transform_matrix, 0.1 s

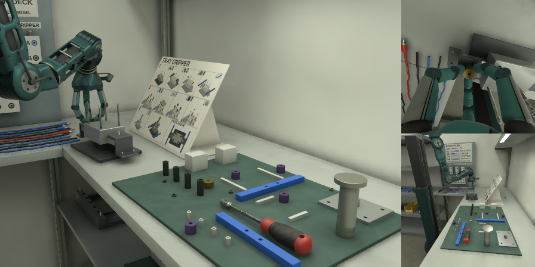R 423 153 89, 0 0 -100, -42 -91 0, 20, tips 0 -16 150, 17 10 152, -16 9 152. Base. Camera -260 -924 361, 72 64 -26, 66 -75 0
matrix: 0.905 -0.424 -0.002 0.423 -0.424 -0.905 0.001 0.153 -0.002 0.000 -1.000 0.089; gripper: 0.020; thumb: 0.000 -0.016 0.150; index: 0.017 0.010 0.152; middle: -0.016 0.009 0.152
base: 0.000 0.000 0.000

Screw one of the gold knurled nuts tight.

matrix: 0.905 -0.425 -0.001 0.422 -0.425 -0.905 0.002 0.152 -0.002 -0.002 -1.000 0.092; gripper: 0.022; thumb: 0.000 -0.018 0.150; index: 0.018 0.011 0.152; middle: -0.017 0.010 0.152
